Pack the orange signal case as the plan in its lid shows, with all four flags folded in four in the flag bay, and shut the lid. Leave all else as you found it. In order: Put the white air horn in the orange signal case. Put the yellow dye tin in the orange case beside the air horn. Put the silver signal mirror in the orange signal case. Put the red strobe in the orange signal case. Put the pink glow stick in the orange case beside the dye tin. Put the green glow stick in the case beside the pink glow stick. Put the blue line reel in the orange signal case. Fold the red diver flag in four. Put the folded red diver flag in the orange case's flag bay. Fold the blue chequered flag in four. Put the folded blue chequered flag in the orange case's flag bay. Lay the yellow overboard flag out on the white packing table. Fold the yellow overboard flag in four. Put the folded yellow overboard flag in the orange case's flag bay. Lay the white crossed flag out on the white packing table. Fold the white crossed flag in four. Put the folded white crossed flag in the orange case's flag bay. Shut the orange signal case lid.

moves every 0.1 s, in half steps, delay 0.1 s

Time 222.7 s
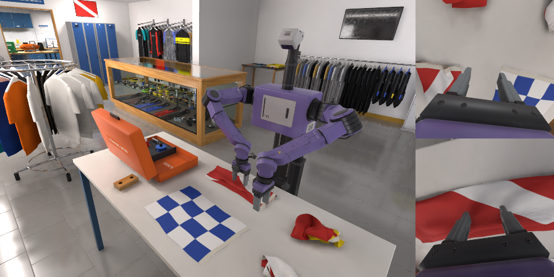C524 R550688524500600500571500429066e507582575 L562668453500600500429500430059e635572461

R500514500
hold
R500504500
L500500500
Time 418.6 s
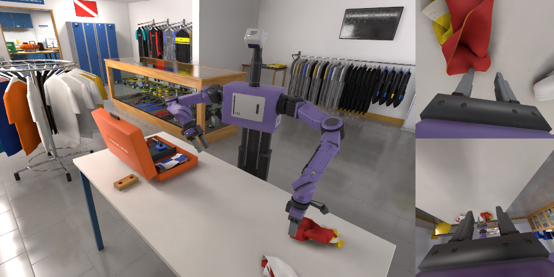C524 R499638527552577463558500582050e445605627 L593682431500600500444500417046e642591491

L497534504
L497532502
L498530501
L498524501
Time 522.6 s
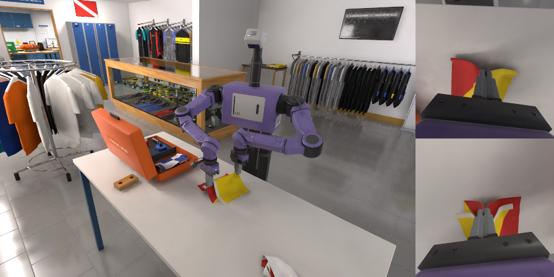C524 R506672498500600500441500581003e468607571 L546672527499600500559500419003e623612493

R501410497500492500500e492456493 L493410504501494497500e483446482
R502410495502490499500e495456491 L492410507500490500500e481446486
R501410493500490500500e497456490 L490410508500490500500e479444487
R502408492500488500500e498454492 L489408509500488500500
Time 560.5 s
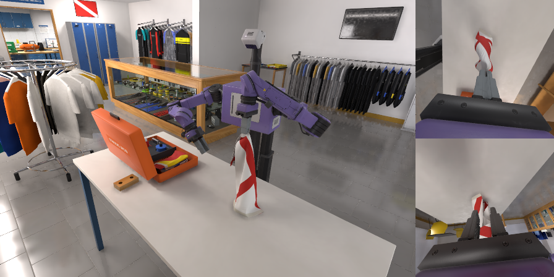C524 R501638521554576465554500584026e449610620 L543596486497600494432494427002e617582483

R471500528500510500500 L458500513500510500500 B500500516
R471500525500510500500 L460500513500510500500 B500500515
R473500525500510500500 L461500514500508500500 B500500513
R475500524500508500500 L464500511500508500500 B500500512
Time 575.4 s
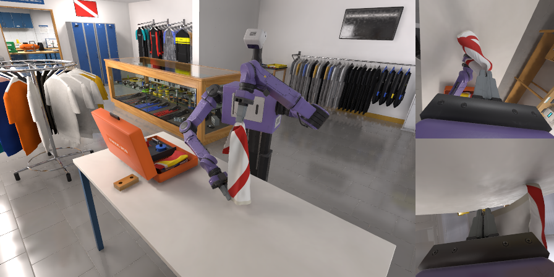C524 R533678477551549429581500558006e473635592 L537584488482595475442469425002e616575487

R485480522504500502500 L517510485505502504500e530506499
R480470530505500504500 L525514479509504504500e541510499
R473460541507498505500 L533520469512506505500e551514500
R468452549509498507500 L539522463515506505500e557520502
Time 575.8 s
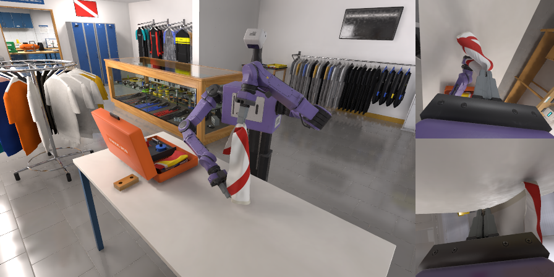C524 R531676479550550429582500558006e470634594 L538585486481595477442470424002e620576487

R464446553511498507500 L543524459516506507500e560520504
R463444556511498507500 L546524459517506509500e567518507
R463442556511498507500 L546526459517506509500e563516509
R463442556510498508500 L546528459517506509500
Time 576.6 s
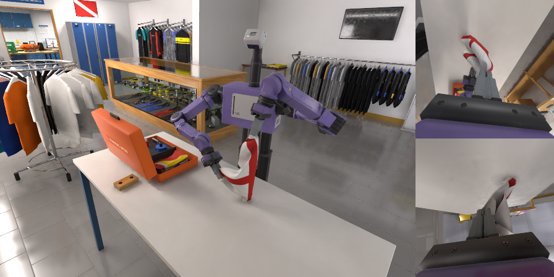C524 R521659496546561436581501559006e457625605 L551594474472596496438479424002e638583489

R475420545513496522500 L526570480524506514500
R477418544514496524500 L523574484525506515500e552532521
R477416544515496526500 L521576485525506515500
R479416543515496526500e479436484 L520576486526506517500
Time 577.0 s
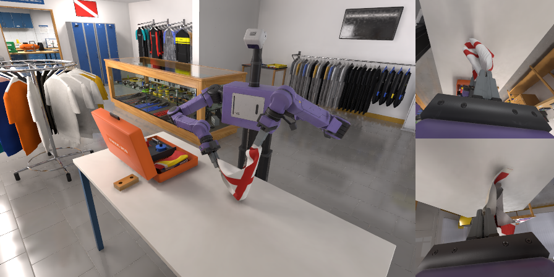C524 R517647503540570441579506561006e451616607 L555604471466594509437484424002e645589491

R479414540515496526500e481436483 L516576488526506517500
R481414539515496526500e487436478 L512576493525504518500
R484412532513496527500e490430471 L501576502525504518500
R487412529513498527500e494430466 L489576513525504518500e517528513
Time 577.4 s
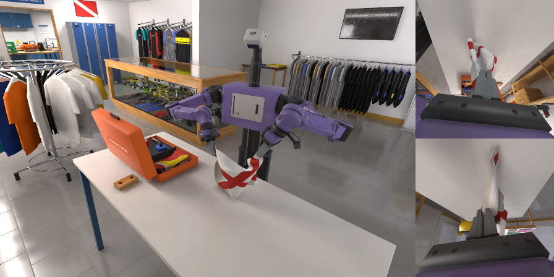C524 R514634509531580448577511563006e448606605 L558616469458588523436489424002e651594494

R492412521512498525500 L476576526525504518500e507524508
R496412516511498523500 L466576536525502518500
R500410512511498523500 L459576540525502518500
R499410510511500523500 L455576545526502520500
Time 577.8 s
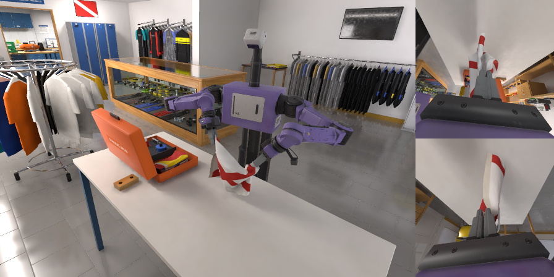C524 R512621513520586454574517565006e447596599 L555627472451580535435493424002e653598495

R501410509510500524500e517418458 L453574546526502520500
R501410509509500523500 L453574546524502521500
R501414509509500523500 L455572545523502519500
R501416509509500523500 L458568543522502517510
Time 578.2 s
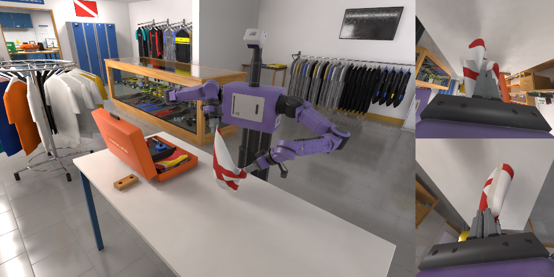C524 R512607514509591459572523566006e449583593 L548639479444569546434497424002e651604496

R501424509508500521500e527422475 L464560537519502517506e482548508
R501430506507502519500e526434480 L471552529515500514509
R500442504505502516500e524444486 L480542521512500512500
R502450503504502514500e523448489 L486530513509500507516
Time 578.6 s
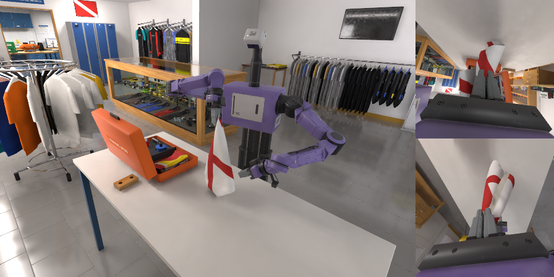C524 R512595516499593463569528567006e453570589 L542649485439558554434499425011e648611497

R502456503503502512500e521452492 L495522507506500506500
R502458503503504512500e522452494 L501516502505500504503
R502458503503504512500e522456494 L509510495503500505500
R501456502503504512500 L515504489503500505500
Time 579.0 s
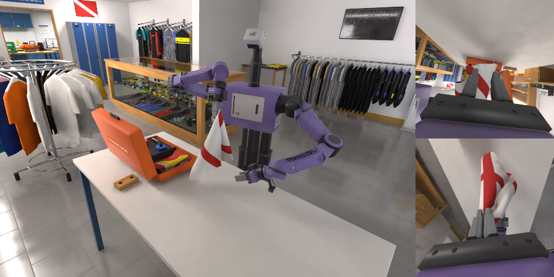C524 R512587516491593465568531567006e457563587 L541653487437554556434500425030e647615498

R503454501503504512500 L523500484504500507500
R503454501503504512500 L527496482506500506500
R504456502503504512500 L527496482506500506500
R502460503503504512500 L524494481
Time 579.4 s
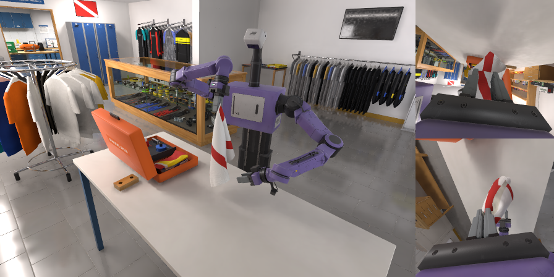C524 R513581516485593467567534566006e460555587 L543654485435550557434500425030e649615499

R501468502 L520496486505500504500
R501478502501502506500 L513498490
R498488501
L503500498
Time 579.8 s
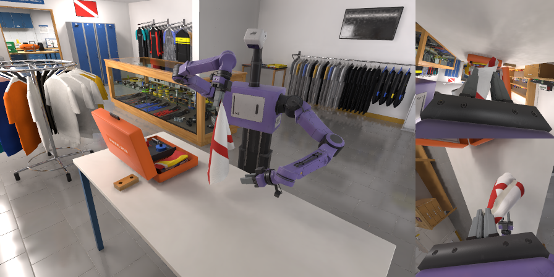C524 R513575516479593469566537565006e464549587 L547653482434547558434500425030e650614499

hold
R500498500
hold
hold
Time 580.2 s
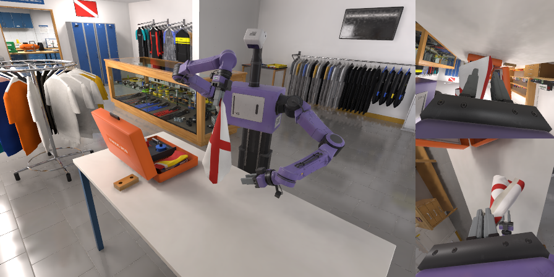C524 R513575516478593469566537565006e464549587 L547653482434547559434500425030e650614499

hold
hold
hold
hold
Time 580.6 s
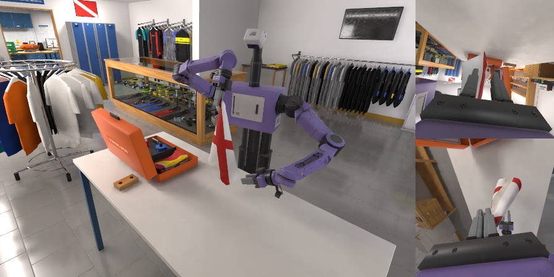C524 R513575516478593469566537565006e465549587 L547653482434547559434500425030e650614499

hold
hold
hold
hold
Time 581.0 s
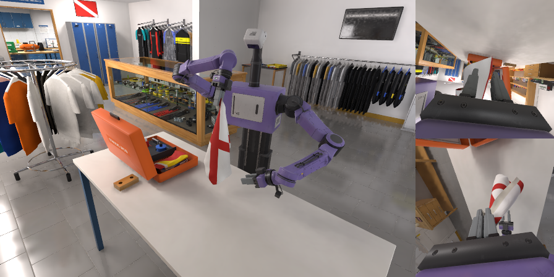C524 R513574516478592469566537565006e465549587 L547653482434547559434500425030e650614499

hold
hold
hold
hold
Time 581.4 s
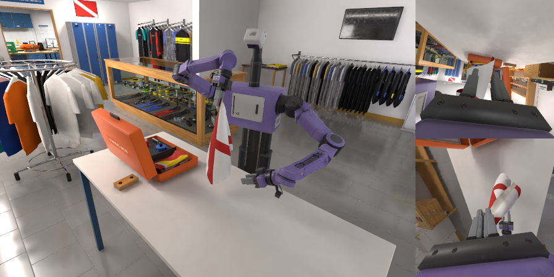C524 R513575516478593469566537565006e465549587 L547653482434547559434500425030e650614499

hold
hold
hold
hold
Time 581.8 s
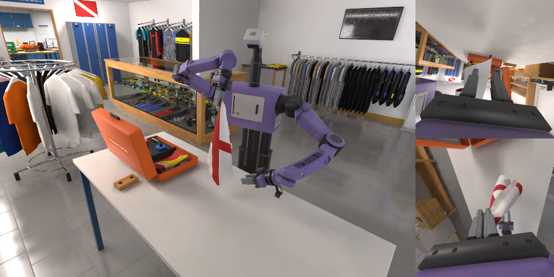C524 R513575516478593469566537565006e465549587 L547653482434547559434500425030e650614499

hold
hold
hold
hold
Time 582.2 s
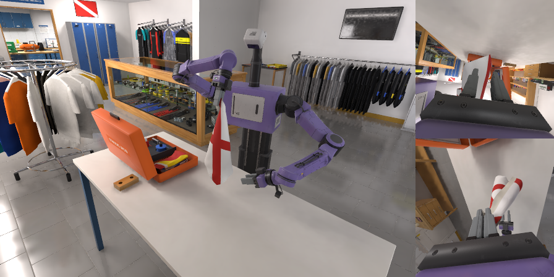C524 R513575516478593469566537565006e465549587 L547653482434547559434500425030e650614499

hold
hold
hold
hold
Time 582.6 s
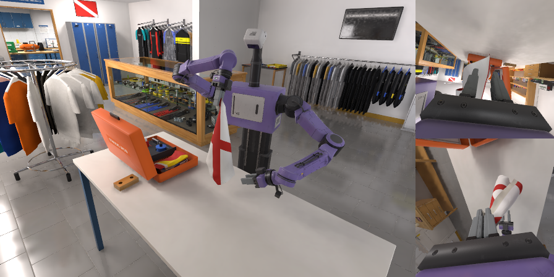C524 R513575516478593469566537565006e465549587 L547653482434547559434500425030e650614499

hold
hold
hold
hold
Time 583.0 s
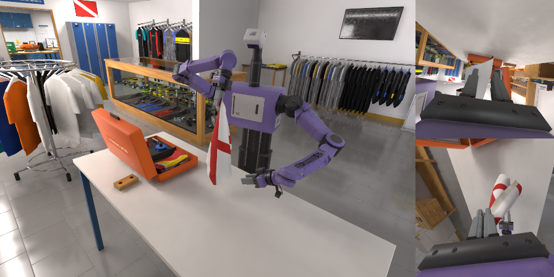C524 R513575516478593469566537565006e465549587 L547653482434547559434500425030e650614499

hold
hold
hold
hold
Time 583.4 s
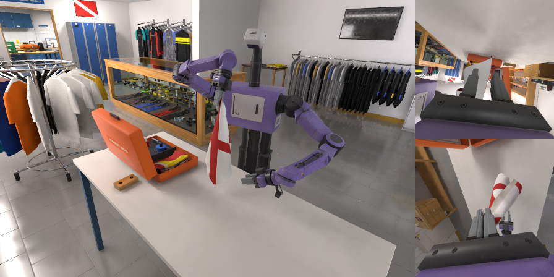C524 R513575516478593469566537565006e465549587 L547653482434547559434500425030e650614499

hold
hold
hold
hold
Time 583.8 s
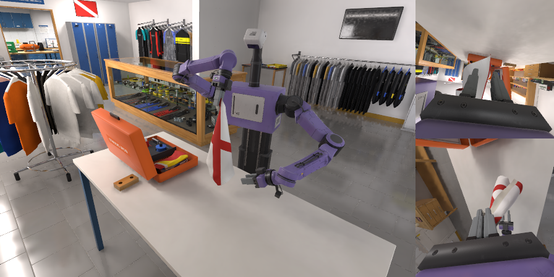C524 R513575516478593469566537565006e465549587 L547653482434547559434500425030e650614499

hold
hold
hold
hold
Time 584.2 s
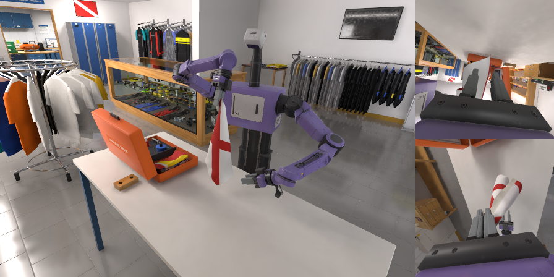C524 R513575516478593469566537565006e465549587 L547653482434547559434500425030e650614499

hold
hold
hold
hold
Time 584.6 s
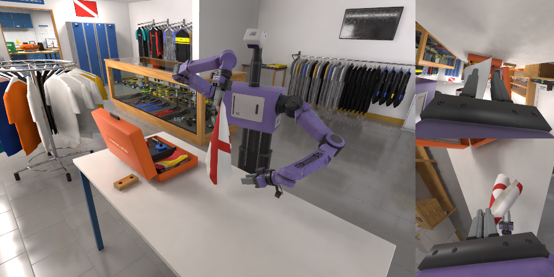C524 R513575516478593469566537565006e465549587 L547653482434547559434500425030e650614499

hold
hold
hold
hold
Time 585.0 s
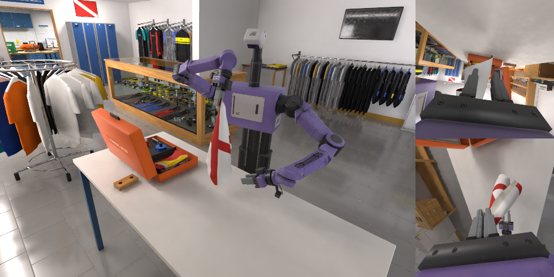C524 R513575516478593469566537565006e465549587 L547653482434547559434500425030e650614499

hold
hold
hold
hold
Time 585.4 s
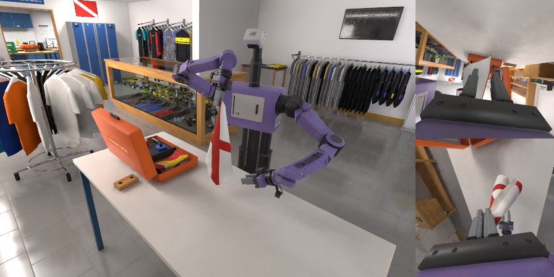C524 R513575516478593469566537565006e465549587 L547653482434547559434500425030e650614499

hold
hold
R500500500500502500500
R498500501499504498500
R498500501500508496500
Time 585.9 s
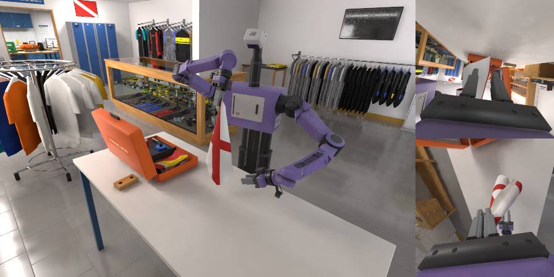C524 R513575516478593469566537565006e465549587 L547653482434547559434500425030e650614499

R497498502498512492500e497504502
R497498502498516489500
R494498501497522488500
R494500501496526486500
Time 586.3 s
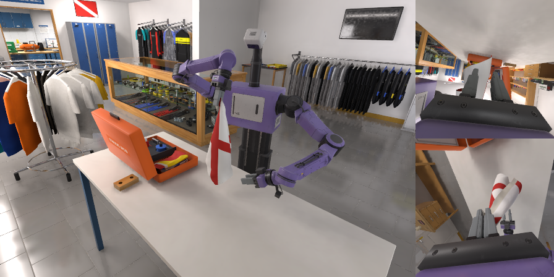C524 R513574517480593469571536561006e464549587 L547653482434547559434500425030e650614499

R491500501495530484500
R491500501495534480500
R489498502494536478500
R489498502496538477500e488502514
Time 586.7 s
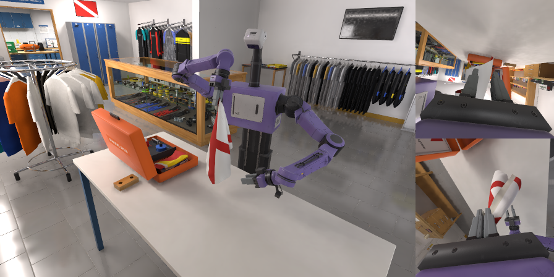C524 R511574517483594470582531549006e463548589 L547653482434547559434500425030e650614499

R489498502496540477500
R488498500496540477500
R488500500494540478500
R488498500494540478500
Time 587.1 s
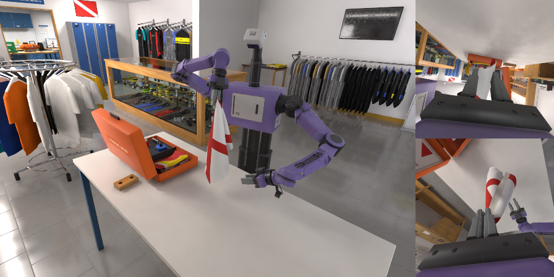C524 R510574517488595470593521530006e462548592 L547653482434547559434500425030e650614499

R489498502494540478500
R491498501495540475500e489504516
R490498499496540477500e489506516
R490498499496540477500
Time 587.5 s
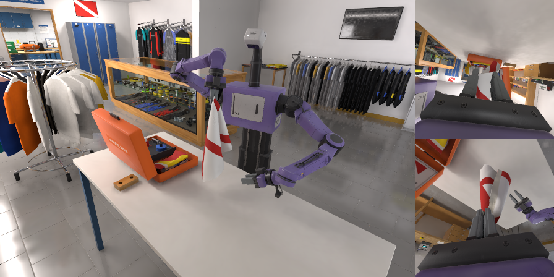C524 R508574517493595469599510508006e460548595 L547653482434547559434500425030e650614499

R488498500496538477500
R489498502496538477500
R489498502497538476500
R491498501499538478500
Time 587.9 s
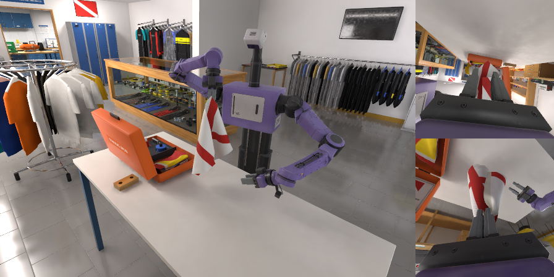C524 R506574517498595468599498487006e459548598 L547653482434547559434500425030e650614499

R491500501500536477500e490504515
R491500501500536477500e489506513
R492500502500536477500
R492500502500536477500
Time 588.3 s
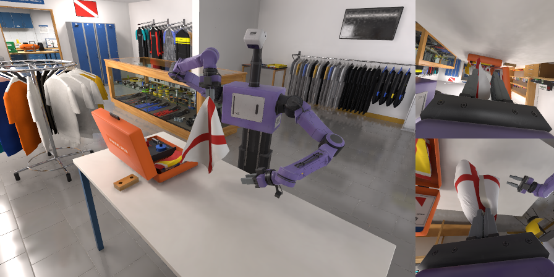C524 R505574517503594467594486468006e457548600 L547653482434547559434500425030e650614499

R492500502502536476500
R492500502503534477500
R492500502503534477500
R491500501502534476500
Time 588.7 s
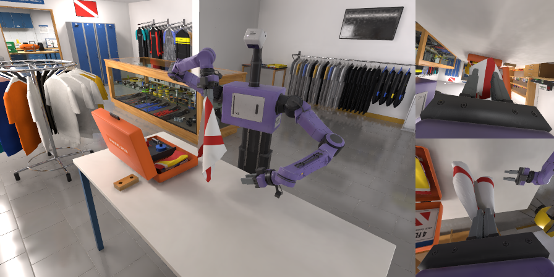C524 R504574517509594466583475451006e456549603 L547653482434547559434500425030e650614499

R491500501502534476500e489510516
R492498502502534476500e489510516
R492498502501534478500e489510516
R492498502501534478500
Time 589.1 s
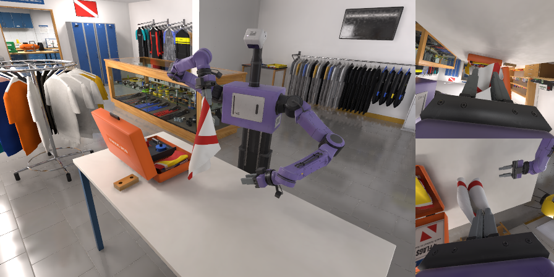C524 R502574517514593465569465437006e455550606 L547653482434547559434500425030e650614499

R491500501501534478500 L500500500
R491500501501534478500
R491500501501532478500
R493500500502528480500
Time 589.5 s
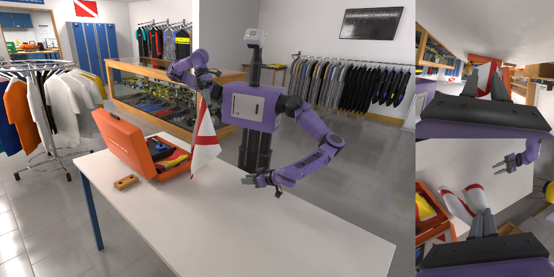C524 R501574517518591463552459425006e453551608 L547653482434547559434500425030e650614499

R494498501502524483500
R496498500501520486500
R496500500500516488500
R496500500499512491500
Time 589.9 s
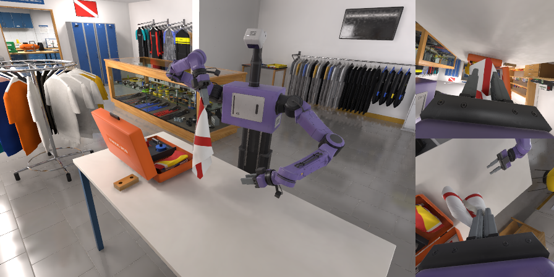C524 R500574517522589460537455419006e452551611 L547653482434547559434500425030e650614499

R498500501501510495500
hold
hold
hold
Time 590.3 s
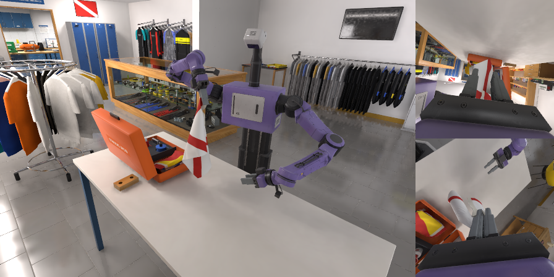C524 R500574518523588459530454416006e452551612 L547653482434547559434500425030e650614499

hold
hold
hold
hold
